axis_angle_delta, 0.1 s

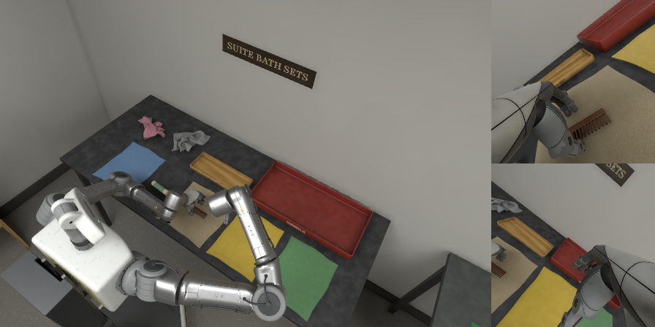R 479 -295 330, 0 0 -100, 100 0 0, 104, tips 9 -10 133, 25 112 135, 7 113 135, -11 113 131. L 545 -36 30, 3 0 -100, -100 -1 -3, 53, tips 13 -16 134, 25 -85 136, 7 -86 135, -11 -44 72. Base. Camera -98 -641 1433, 56 30 -77, 53 -85 6

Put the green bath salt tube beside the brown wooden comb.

right position: 0.0 0.0 0.0
left position: 0.0 0.3 1.2; rotation: 0.88 0.38 -0.29 0.1; gripper: 5.4; thumb: 0.0 0.0 0.0; index: 0.0 0.0 0.0; middle: 0.0 0.0 0.0; ring: 0.0 0.0 0.0
base: 0.0 0.0 0.0
